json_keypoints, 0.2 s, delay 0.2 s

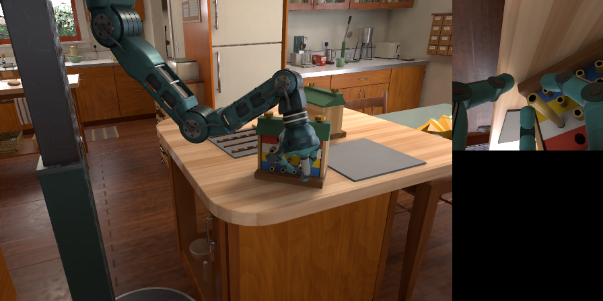R 465 -324 1004, 31 27 -91, 26 90 36, 38, tips 0 -26 153, 23 13 153, -26 15 153. Base. Camera -24 -971 1377, 36 86 -37, 92 -40 -3
{"arm": {"points": [427.8, -357.4, 1112.7, 457.9, -350.5, 993.1, 473.0, -298.4, 1014.1], "thumb": [0.0, -25.8, 152.9], "index": [22.5, 13.0, 152.6], "middle": [-26.3, 15.2, 153.0]}, "base": [0.0, 0.0, 0.000]}

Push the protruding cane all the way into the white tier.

{"arm": {"points": [382.0, -379.1, 1097.5, 423.8, -360.0, 983.2, 435.1, -312.1, 1008.8], "thumb": [0.0, -25.7, 153.1], "index": [22.5, 12.8, 152.6], "middle": [-22.4, 13.4, 152.3]}}
